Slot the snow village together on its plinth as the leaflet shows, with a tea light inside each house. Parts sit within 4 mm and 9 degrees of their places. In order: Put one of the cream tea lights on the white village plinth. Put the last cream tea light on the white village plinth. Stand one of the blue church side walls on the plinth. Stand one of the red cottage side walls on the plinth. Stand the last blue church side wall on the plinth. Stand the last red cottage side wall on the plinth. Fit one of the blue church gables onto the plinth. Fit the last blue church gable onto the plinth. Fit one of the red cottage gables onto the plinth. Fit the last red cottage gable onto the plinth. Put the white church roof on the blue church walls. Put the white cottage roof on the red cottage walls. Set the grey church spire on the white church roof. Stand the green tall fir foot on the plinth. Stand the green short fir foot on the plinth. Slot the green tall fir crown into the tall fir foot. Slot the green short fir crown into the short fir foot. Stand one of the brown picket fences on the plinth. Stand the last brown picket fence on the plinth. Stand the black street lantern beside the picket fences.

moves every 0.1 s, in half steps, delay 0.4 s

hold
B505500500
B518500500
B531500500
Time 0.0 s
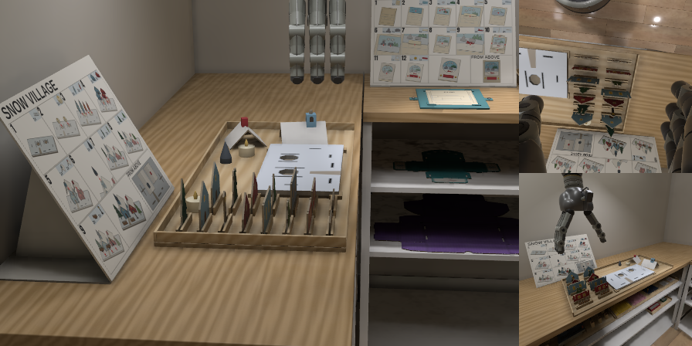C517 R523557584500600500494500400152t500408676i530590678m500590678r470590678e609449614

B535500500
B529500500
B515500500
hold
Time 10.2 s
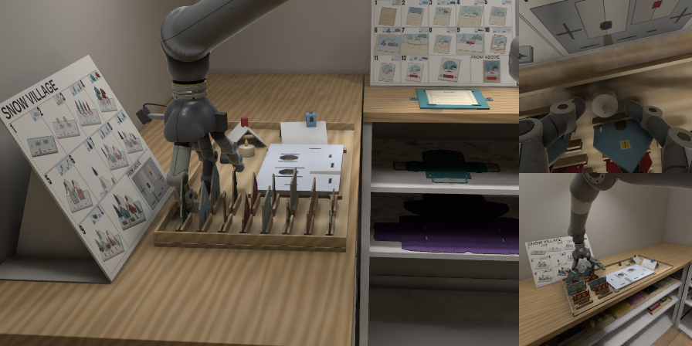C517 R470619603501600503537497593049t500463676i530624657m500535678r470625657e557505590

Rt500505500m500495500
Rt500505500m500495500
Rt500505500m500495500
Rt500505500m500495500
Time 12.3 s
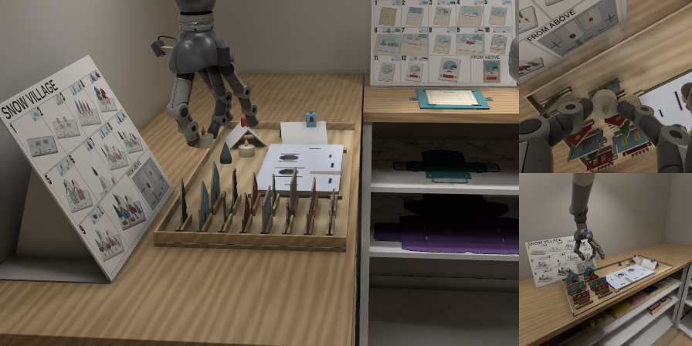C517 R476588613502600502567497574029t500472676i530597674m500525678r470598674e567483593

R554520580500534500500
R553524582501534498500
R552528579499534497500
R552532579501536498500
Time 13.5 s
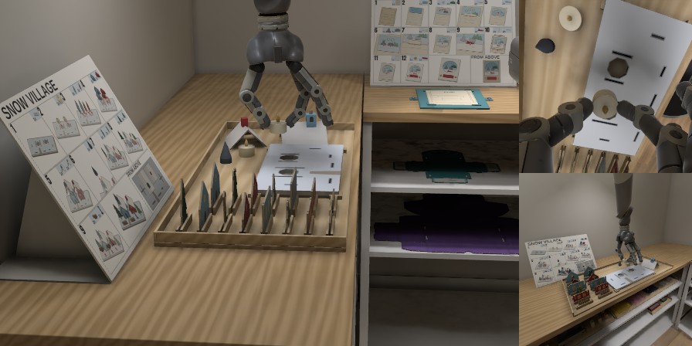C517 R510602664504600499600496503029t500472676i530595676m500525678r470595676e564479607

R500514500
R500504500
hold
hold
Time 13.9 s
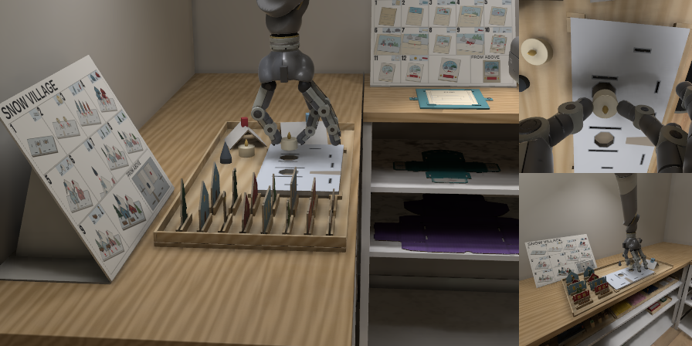C517 R514612669504600499599496489029t500472676i530595676m500525678r470595676e561483609

R499502502
R499504502
R499506502
R499508502
R500508500
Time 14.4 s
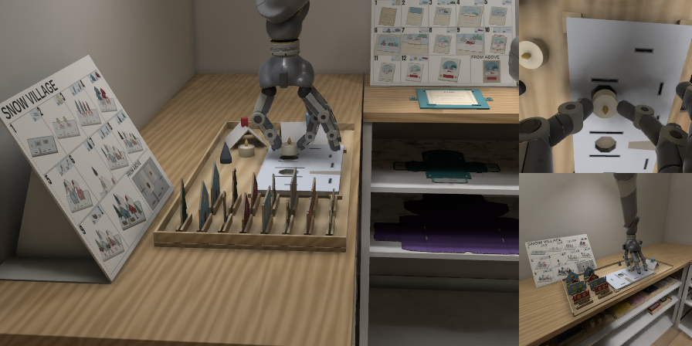C517 R513613669504600499599496488029t500472676i530595676m500525678r470595676e560484609

R500510500
R500512500
R500510500
R500506500
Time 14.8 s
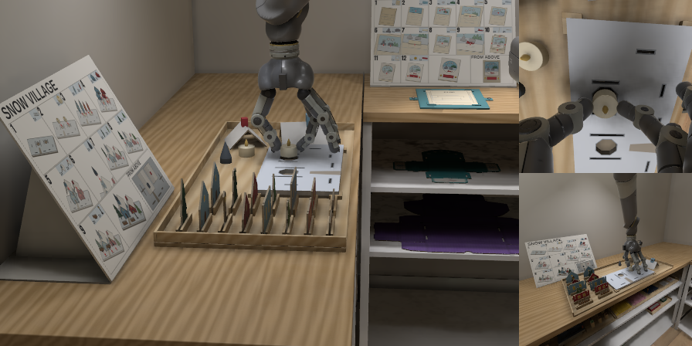C517 R513615669504600499599496488029t500472676i530595676m500525678r470595676e560485609

hold
hold
Rt500507498m500489497
R500498500t500502499m500496499
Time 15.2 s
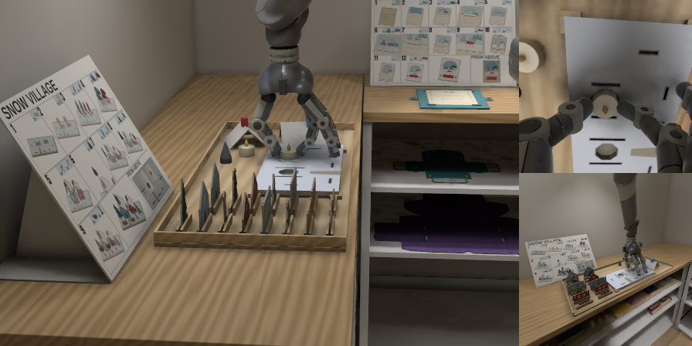C517 R513617669504600499599496488029t500472676i530595676m500525678r470595676e559486610

Rt500499500m500501500
Rt500498500m500502500
Rt500497500m500503500
Rt500496500m500504500
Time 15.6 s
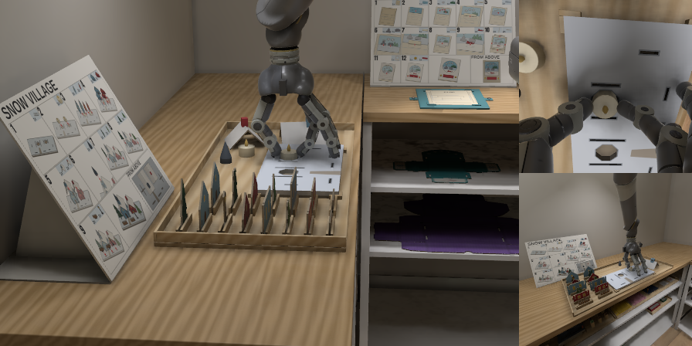C517 R513617669503600499599496488030t500472676i530595676m500525678r470595676e559486610

Rt500492500i500513493m500508500r500513493
Ri500520489r500520489
hold
Ri500517489r500517489
Ri500511492r500511492
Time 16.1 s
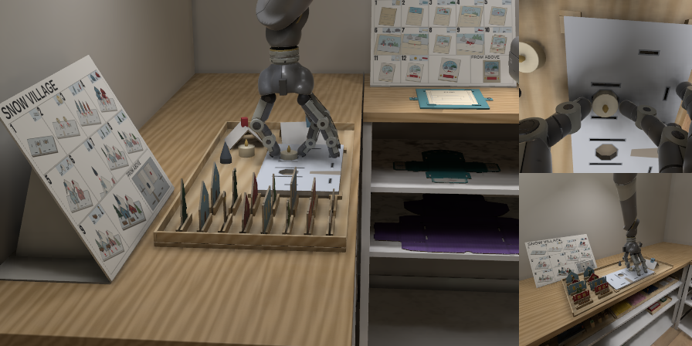C517 R513617669504600499599496488038t500468676i530595676m500529678r470595676e559486610

Ri500508493r500508493
Ri500503497r500503497
Ri500504496r500504496
Ri500505496r500505496
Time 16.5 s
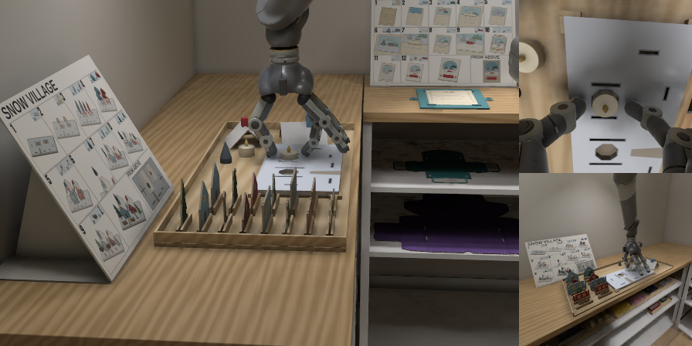C517 R513617669504600499599496488049t500463676i530619662m500535678r470619662e559486610

hold
Ri500504496r500504496
hold
Ri500501499r500501499
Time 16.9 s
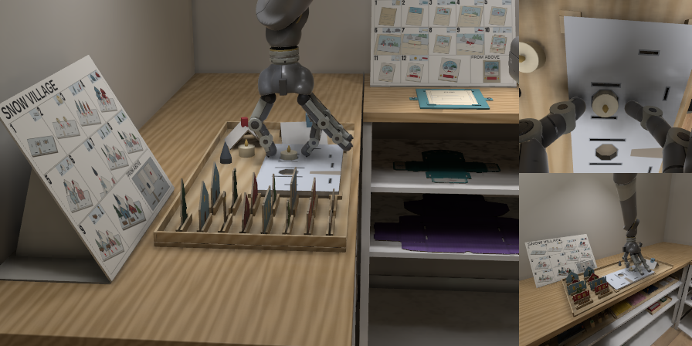C517 R513617669504600499599496488050t500462676i530621661m500535678r470620661e559486610

R500498500
R500488500500498500500
R498476503500496500500
R488466511500490500500
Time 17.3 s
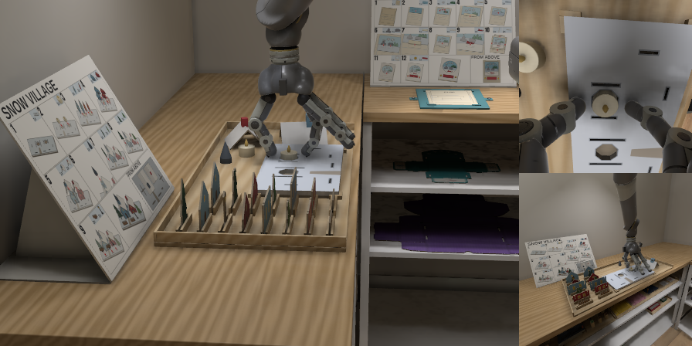C517 R513617669504600499599496488050t500462676i530625657m500535678r470625657e559486610

R475460519500482500500
R455462534500478500500
R438468548500474500500
R432480553500472500500
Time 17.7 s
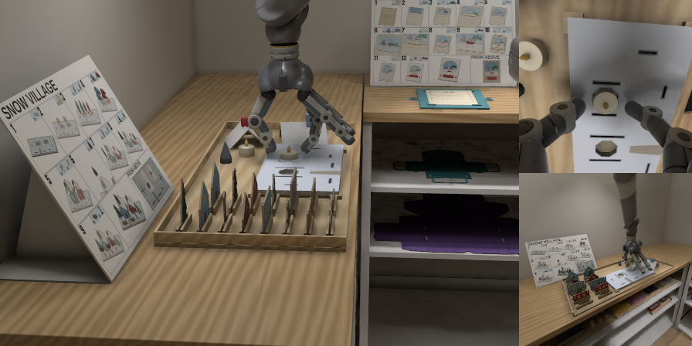C517 R513613670503600499599497491050t500462676i530625656m500535678r470625656e560484610

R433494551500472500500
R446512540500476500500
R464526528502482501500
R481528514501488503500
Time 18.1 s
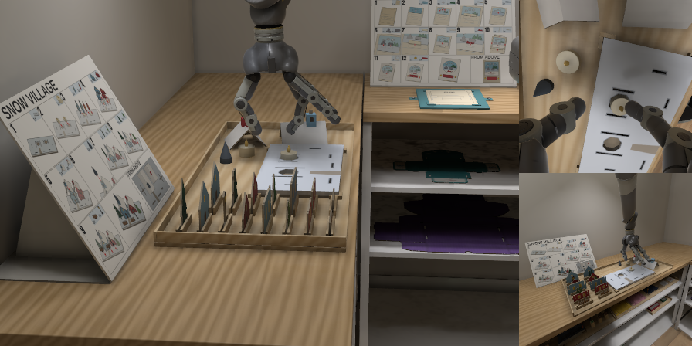C517 R502606678504600500600496509050t500462676i530625656m500535678r470625656e557487618

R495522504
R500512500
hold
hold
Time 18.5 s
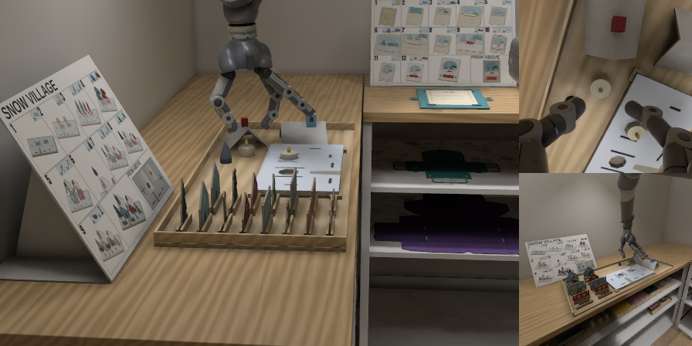C517 R491609686505600501597495525050t500462676i530625656m500535678r470625656e552495626

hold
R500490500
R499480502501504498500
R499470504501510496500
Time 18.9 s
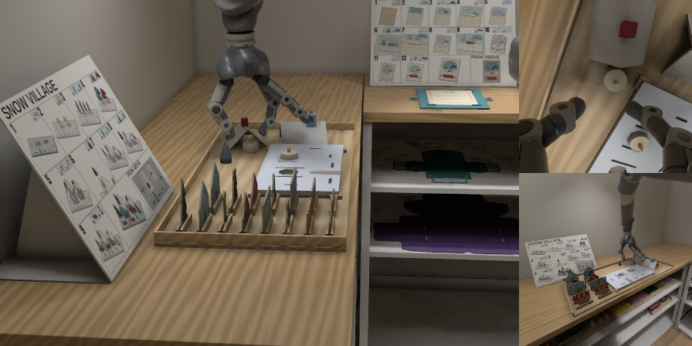C517 R491611686504600501596496526050t500462676i530625656m500535678r470625656e552496626

R502464511502516494500
R506478526501520491500
R508498537501522491500
R507522532501522491500
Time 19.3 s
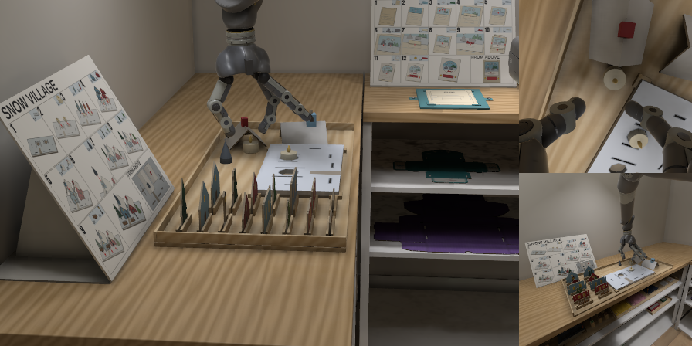C517 R491608686504600501597496524050t500462676i530625656m500535678r470625656e553494626

R503534517500518493500
R502532504501512496500
R500522500
R500510500
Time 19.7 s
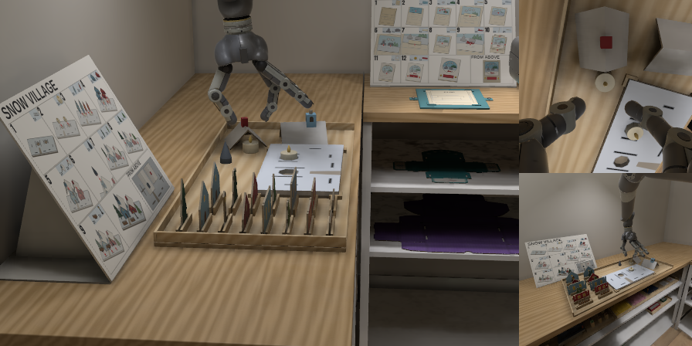C517 R493605693510599501599489509050t500462676i530625656m500535678r470625656e551498630

R500502500500500500500
hold
R500500500
R500502500
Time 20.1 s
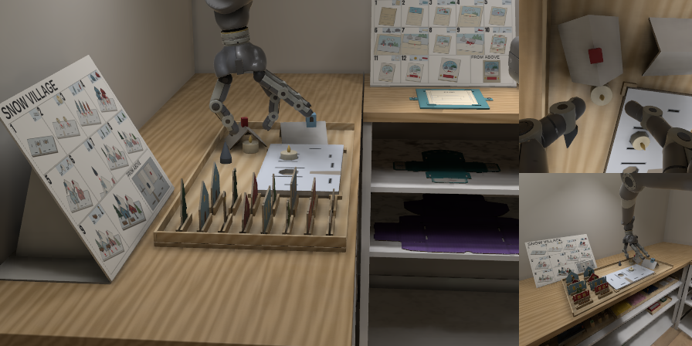C517 R493611694514599500599486501050t500462676i530625656m500535678r470625656e550502632

R500508500
R500516500
R500526500
R500530500
R502526501
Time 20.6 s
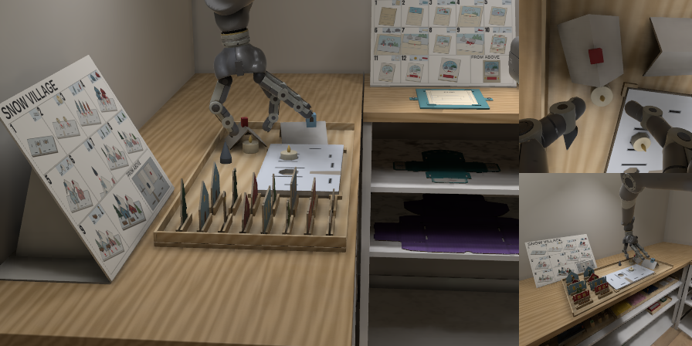C517 R493611694514599500599486501050t500462676i530625656m500535678r470625656e550503632

R502520501
hold
hold
hold
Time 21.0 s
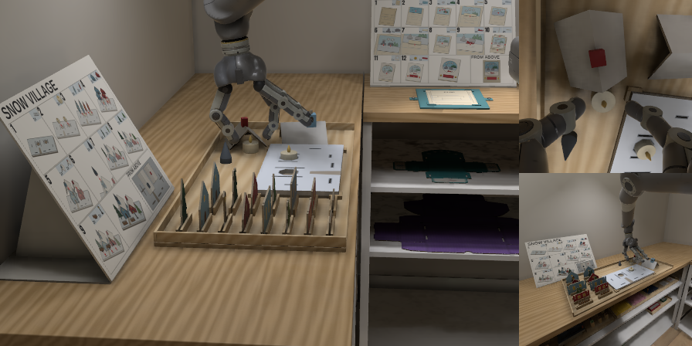C517 R493617694514599500599486501050t500462676i530625656m500535678r470625656e549506633

R500500500
Rt500504500m500495500
Rt500505500
Rm500495500
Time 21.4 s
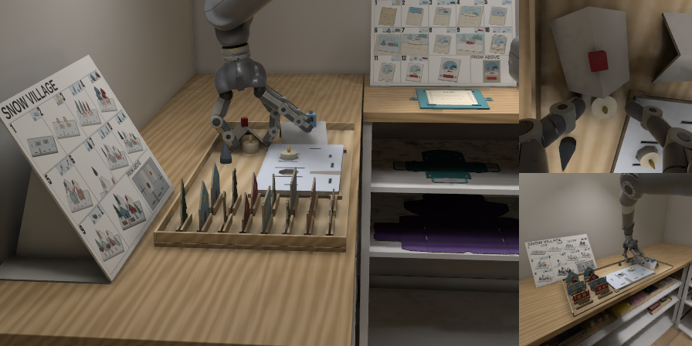C517 R493619694514599500599486501050t500462676i530625656m500535678r470625656e548507633

Rt500505500m500495500
Rt500505500m500495500
Rm500495500
Rt500504500m500495500
Rt500504500m500495500
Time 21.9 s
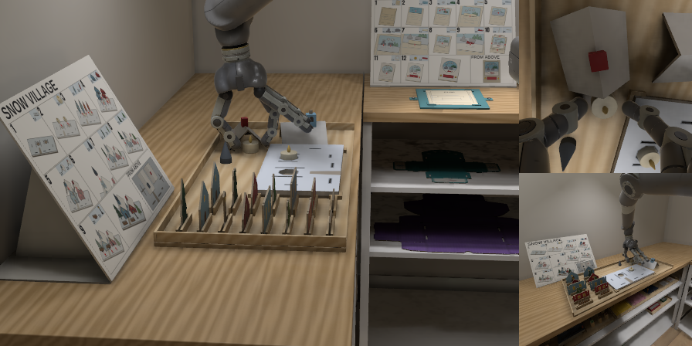C517 R493619694514599500599486501041t500467676i530625656m500530678r470625656e548507633

Rt500501500i500499501m500496499r500499501
Rt500505499i500495504m500491497r500495504
Rt500508497i500493506m500486495r500493506
Rt500509497i500493506m500485495r500493506
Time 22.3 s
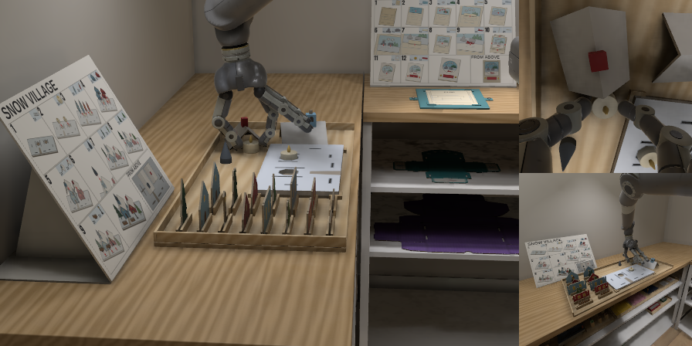C517 R493619694514599500599486501031t500471676i530625657m500526679r470625657e548507633

R500498500t500511497i500492506m500485495r500492506
R501488498t500510497i500492506r500492506
R503478495499502502500i500492506r500492506
R508468481i500492505r500492505
R515464464501504503500i500492505r500492505
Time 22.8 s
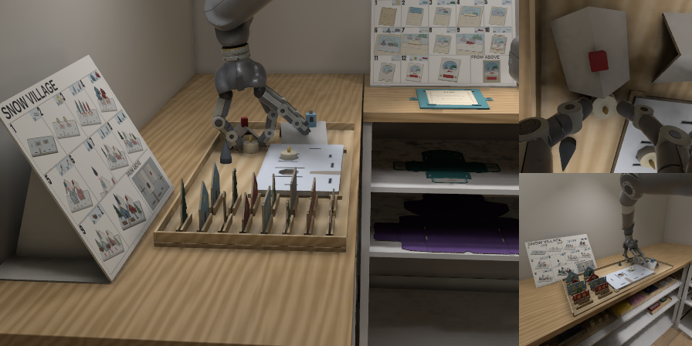C517 R493619694514599500599486501029t500472676i530617663m500524678r470617663e548507633

R522466443501504503500i500492505r500492505
R530472424501504503500i500492505r500492505
R535478413501506503500
R539482408499508504500
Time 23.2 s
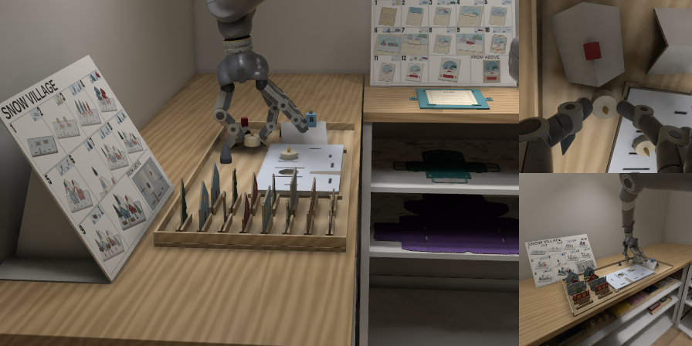C517 R495613690512599500599488499029t500472676i530607670m500524678r470607670e550500628

R539488403499506504500
R538492405501506503500
R538498409501506503500
R534506419499506502500
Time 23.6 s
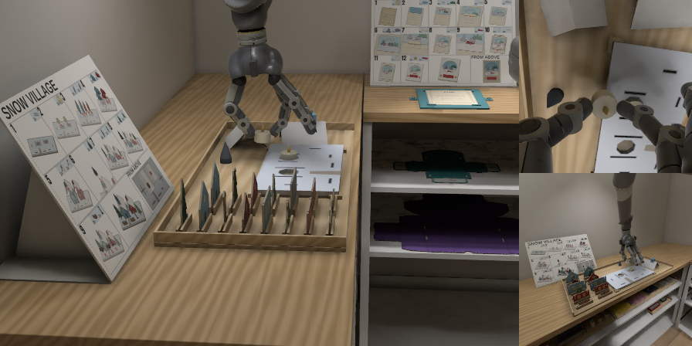C517 R502608671508600500600492495029t500472676i530599675m500524678r470599675e557488612

R527516436499504502500
R517524454499504502500
R510526475
R506522492
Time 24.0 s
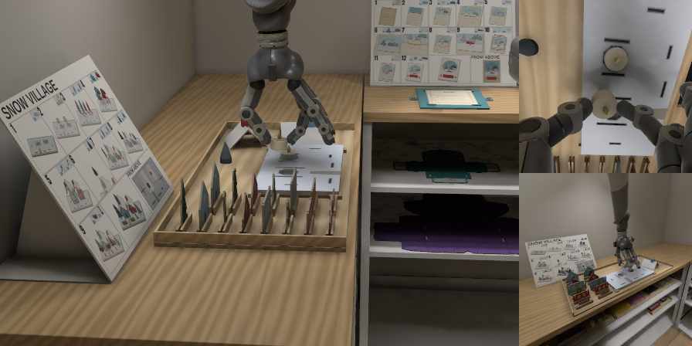C517 R510607651505600500599495490029t500472676i530599675m500524678r470599675e566480598

R501514498500500500500
hold
hold
hold
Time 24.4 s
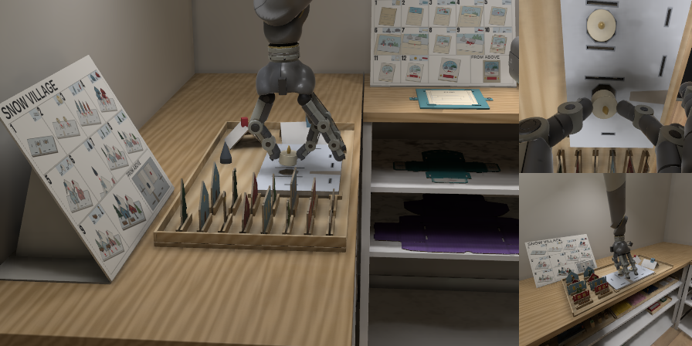C517 R513612645504600499599496488029t500472676i530599675m500524678r470599675e567481595

R499502502499500497500
R499506502
R500508500499500497500
R500506500
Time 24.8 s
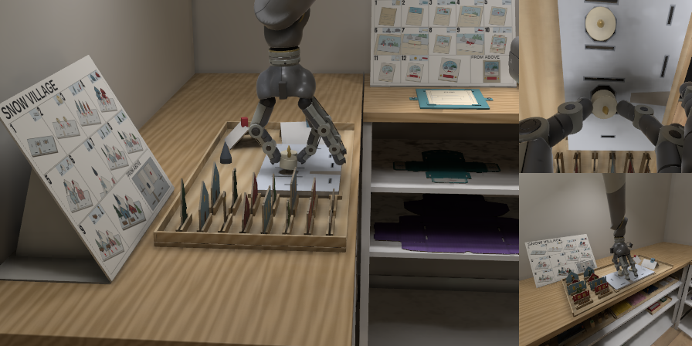C517 R513613645504600500599496488029t500472676i530599675m500524678r470599675e567481595

R500508500
R500510500
R500512500
R500510500
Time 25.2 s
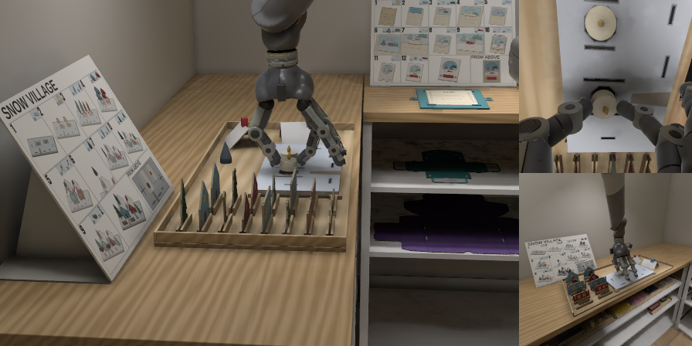C517 R513614645506600499599494488029t500472676i530599675m500524678r470599675e566483595

R500506500
hold
hold
Rt500505499m500492498
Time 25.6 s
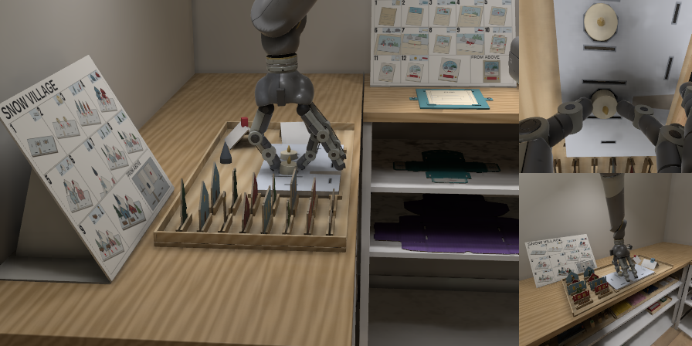C517 R513617645506600499599494488029t500472676i530599675m500524678r470599675e565484595

R500498500t500501500m500499500
Rt500498500m500501500
Rt500497500m500502500
Rt500496500m500503500
Rt500492500i500507496m500509500r500507496
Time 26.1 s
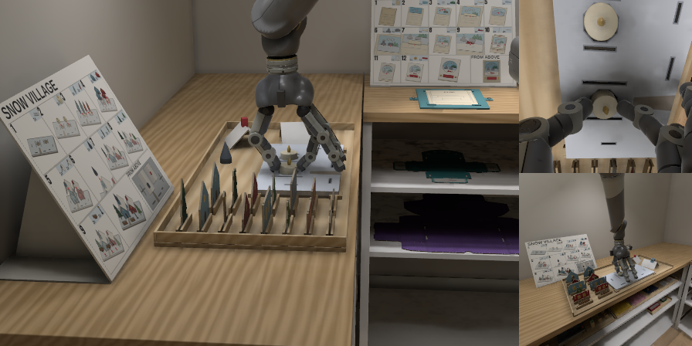C517 R513617645506600499599494488030t500472676i530599675m500525678r470599675e565484595

Ri500514491r500514491
Rt500495500i500515491r500515491
Ri500514490r500514490
Ri500513490r500513490
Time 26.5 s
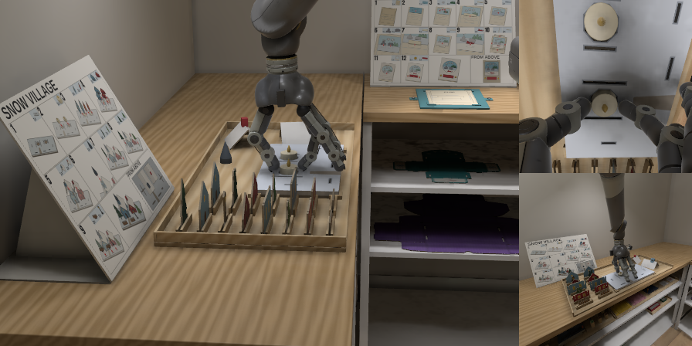C517 R513617645506600499599494488039t500467676i530600675m500529679r470600675e565484595

Ri500510492r500510492
hold
Ri500503497r500503497
hold
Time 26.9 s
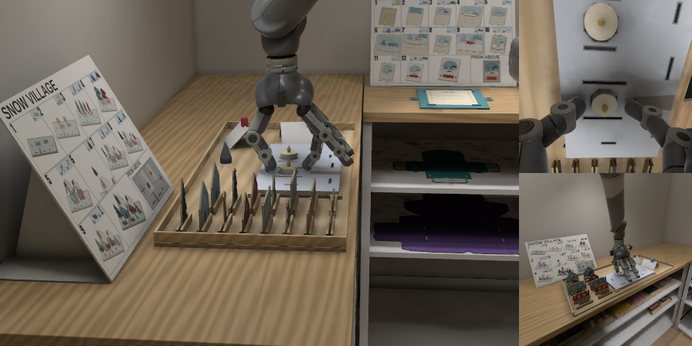C517 R513617645506600499599494488049t500463676i530618663m500535679r470618663e565484595

hold
Ri500503497r500503497
hold
Rr500505496
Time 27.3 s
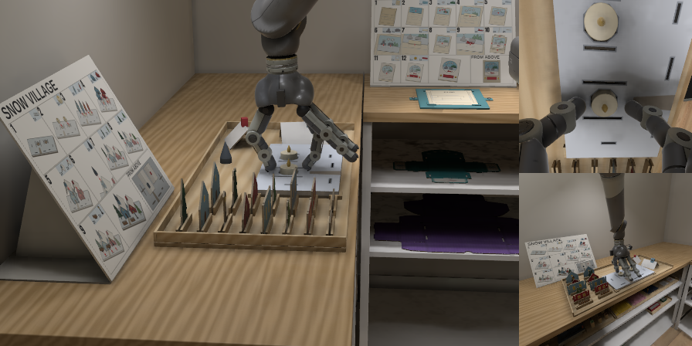C517 R513617645506600499599494488050t500463676i530622659m500535679r470622659e565484595

hold
R500494500t500508500i500503497m500490499r500502498
R501484498t500512500m500487499
R502470489t500512500m500487500
R501460477501500503500t500512500m500489500
R502456455t500502499m500497499
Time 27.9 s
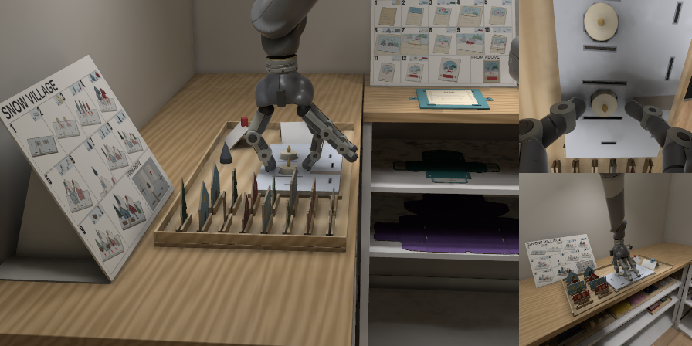C517 R513617645506600499599494488049t500463676i530622660m500535679r470625657e565484595

R502456433501500503500t500506498i500501499m500492497r500496503
R503458417t500502500i500504496m500499500r500500499
R505462407501500503500t500504499i500503497m500495499r500499501
R505470404t500506499i500500499m500492498r500496504
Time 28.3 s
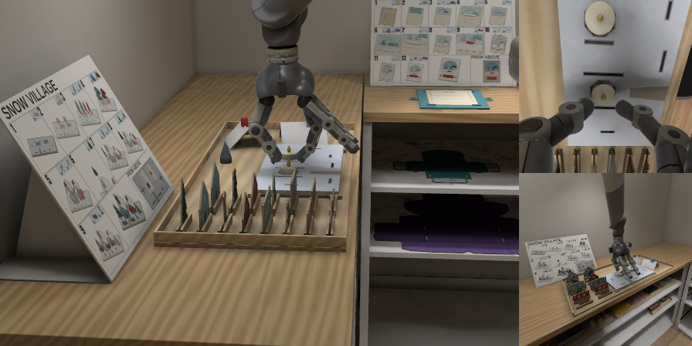C517 R513610641504600499599496488021t500476676i530621661m500520678r470624657e571478592

R504478409501500503500t500501501i500505496m500500501r500502499
R503492422t500500501m500500501r500501499
R503510439t500503499i500504496m500496499r500499500
R503522461499500502500t500501500i500504496m500499500r500501499
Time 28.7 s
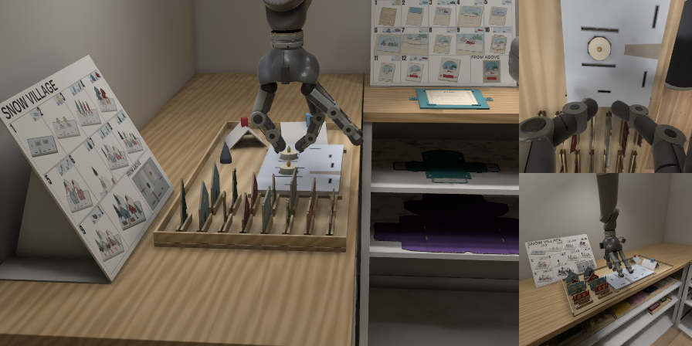C517 R513601622502600500599498488014t500479675i530620662m500516677r470623658e582472583

R501524481t500500501i500505496m500503501r500502498
R501516496t500499501i500505496
Ri500505496
hold
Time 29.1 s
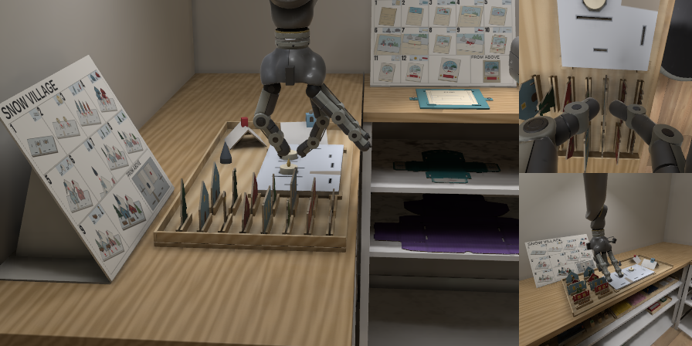C517 R514601606501600500599499488008t500481675i530620661m500512676r470622659e587472577

hold
R499508502
R498516503t500503499i500500499m500496499r500499501
R499522502t500502500i500502498m500498500r500501500
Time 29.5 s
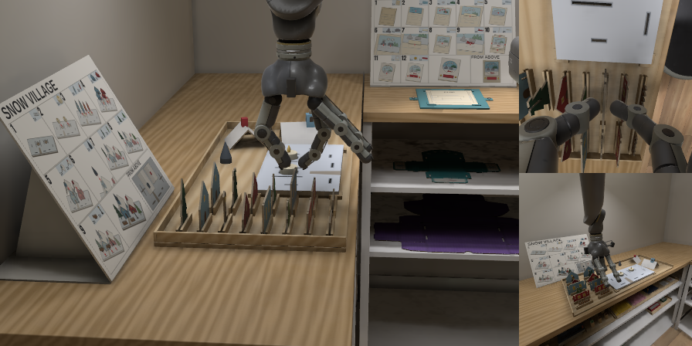C517 R514603605500600500599500488012t500481676i530625657m500516678r470624657e586473576

R500524500t500503499i500501499m500495498r500499501
R502522501t500501501i500504496m500500501r500501500
R500516500t500502499i500503497m500496499r500499501
Rt500499500m500502501r500500499
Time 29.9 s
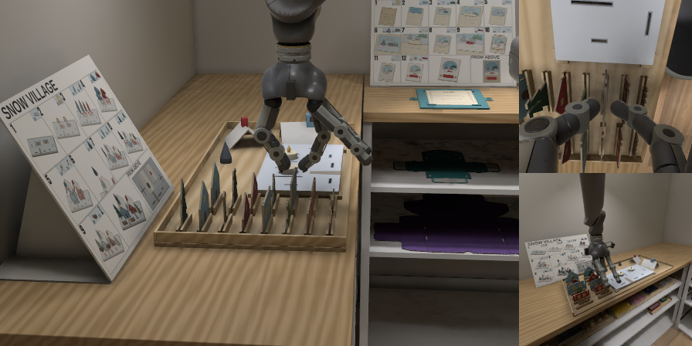C517 R514606605500600500599500488010t500482675i530621660m500515678r470624657e585475576

Ri500505496
Rt500499501r500503497
hold
Rt500503501i500501499m500497501r500504496
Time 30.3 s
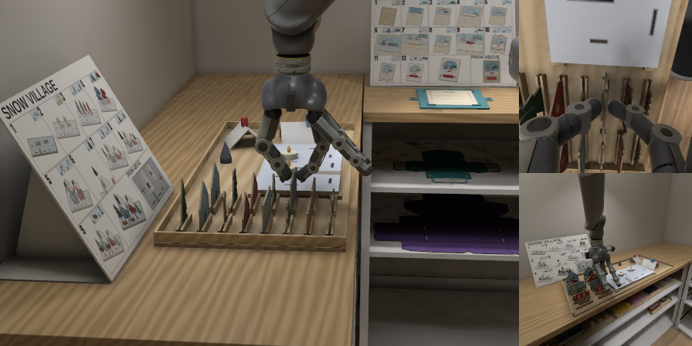C517 R514610605500600500599500488006t500484675i530620661m500512677r470624658e583477576

Rt500505500m500496500
Rt500505500m500495500
Rt500506500m500494500
Rt500503500m500498500
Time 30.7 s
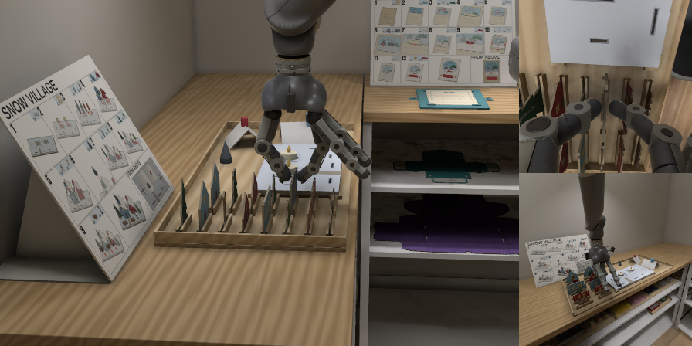C517 R514610605500600500599500488009t500483676i530625657m500515678r470621660e583477576

R502488501t500510495i500497503m500484492r500503497
R502476501500498500500t500520489i500494505m500468481r500500499
R499468502500490500500t500528483i500493506m500458471r500496503
R499466502501482498500t500526484i500492506m500460472r500495504e512486501
